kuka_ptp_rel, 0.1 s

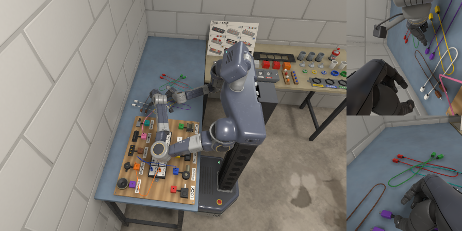R joints 90 36 -116 110 -22 -92 145, 439 -360 55, 66 -12 -74, -17 -99 0, 13, tips 15 27 124, 15 66 125, 6 43 74, -10 40 66, -21 39 60. L joints 6 72 -80 86 59 -49 -37, 501 -169 193, 60 -15 -79, 24 97 0, 13, tips 15 -27 124, 15 -67 126, 6 -44 74, -10 -40 66, -22 -39 60. Torso joints 649. Base. Camera 241 778 1289, 7 -61 -79, -99 -12 0

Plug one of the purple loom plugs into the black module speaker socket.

R: PTP_REL {A1 -1.62, A2 -0.04, A3 1.31, A4 -2.44, A5 0.34, A6 1.60, A7 0.50}
R: GRIP(12.2)
L: PTP_REL {A1 0.00, A2 0.02, A3 0.00, A4 0.07, A5 -0.04, A6 -0.04, A7 0.07}
